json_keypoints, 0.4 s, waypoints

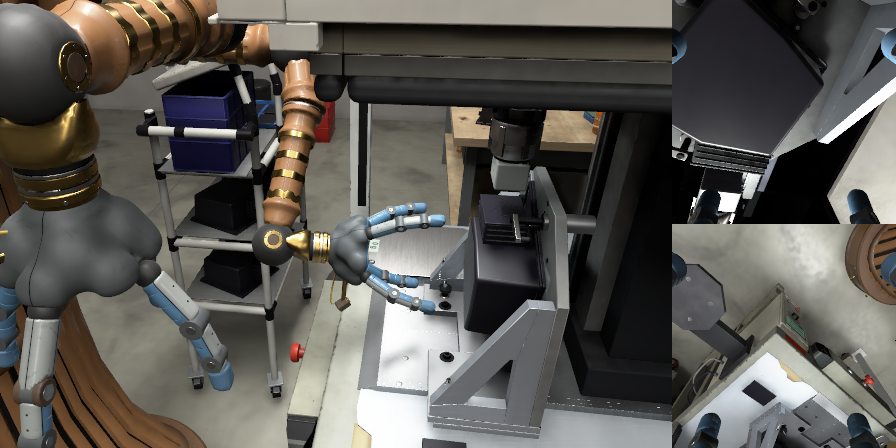R 514 -507 1322, 0 0 -100, 0 100 0, 195, tips 0 -110 179, 109 0 179, 0 109 179, -109 0 179. L 816 40 1119, 98 16 -10, -16 40 -90, 195, tips 0 110 179, 110 0 179, 0 -110 179, -110 0 179. Camera 789 -870 1701, -13 86 -50, 99 14 -1
{"right": {"points": [514.2, -507.0, 1442.1, 514.0, -614.8, 1322.1, 514.1, -399.4, 1322.1], "thumb": [0.0, -109.6, 178.9], "index": [109.4, -0.1, 179.0], "middle": [0.0, 109.4, 179.0], "ring": [-109.4, -0.1, 179.0]}, "left": {"points": [698.5, 20.6, 1131.6, 799.1, 82.8, 1022.1, 833.5, -3.2, 1216.5], "thumb": [0.0, 109.7, 178.8], "index": [109.8, 0.0, 178.8], "middle": [0.0, -109.8, 178.8], "ring": [-109.8, 0.0, 178.8]}}

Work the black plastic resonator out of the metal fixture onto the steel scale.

{"right": {"points": [514.3, -507.0, 1442.2, 514.1, -614.8, 1322.3, 514.2, -399.4, 1322.1]}, "left": {"points": [734.1, 3.2, 1118.3, 852.1, 64.9, 1027.4, 856.0, -55.2, 1206.1], "index": [108.8, 0.0, 178.8], "middle": [0.0, -108.8, 178.8], "ring": [-108.8, 0.0, 178.8]}}
